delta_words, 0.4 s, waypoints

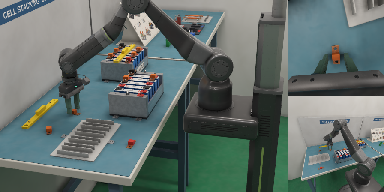R -325 823 1754, 0 100 0, -48 0 -88, 43. Base. Camera 845, -1 40 92, 100 3 0

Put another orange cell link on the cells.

R down 7 tipaway 0 close 40 B500500500
